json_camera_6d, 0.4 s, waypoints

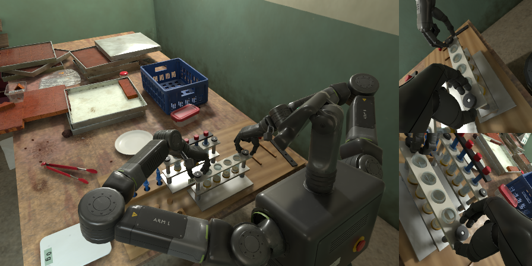R 192 74 1055, 0 78 62, -90 -28 35, 34, tips 15 22 124, 24 71 125, 6 71 125, -10 40 66, -21 39 59. L -6 149 958, -1 78 62, -83 34 -43, 34, tips 15 -22 124, 24 -71 126, 6 -71 125, -10 -40 66, -21 -39 59. Base. Camera 886, 1 -78 -62
{"right": {"position": [0.192, 0.074, 1.055], "rotation": [-0.443, 0.558, -0.702, -0.896, -0.276, 0.348], "gripper": 0.034, "thumb": [0.015, 0.022, 0.124], "index": [0.024, 0.071, 0.125], "middle": [0.006, 0.071, 0.125], "ring": [-0.010, 0.040, 0.066], "little": [-0.021, 0.039, 0.059]}, "left": {"position": [-0.006, 0.149, 0.958], "rotation": [0.550, 0.523, -0.651, -0.835, 0.337, -0.435], "gripper": 0.034, "thumb": [0.015, -0.022, 0.124], "index": [0.024, -0.071, 0.126], "middle": [0.006, -0.071, 0.125], "ring": [-0.010, -0.040, 0.066], "little": [-0.021, -0.039, 0.059]}, "base": [0.000, 0.000, 0.000]}

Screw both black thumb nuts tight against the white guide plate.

{"right": {"position": [0.191, 0.073, 1.056], "rotation": [0.164, 0.614, -0.772, -0.986, 0.097, -0.133], "gripper": 0.034, "thumb": [0.015, 0.022, 0.124], "index": [0.024, 0.071, 0.125], "middle": [0.006, 0.071, 0.125], "ring": [-0.010, 0.041, 0.065], "little": [-0.021, 0.039, 0.059]}, "left": {"position": [-0.007, 0.149, 0.958], "rotation": [0.936, 0.227, -0.271, -0.353, 0.580, -0.734], "gripper": 0.034, "thumb": [0.015, -0.022, 0.124], "index": [0.024, -0.071, 0.126], "middle": [0.006, -0.071, 0.126], "ring": [-0.010, -0.041, 0.065], "little": [-0.021, -0.040, 0.059]}, "base": [0.000, 0.000, 0.000]}
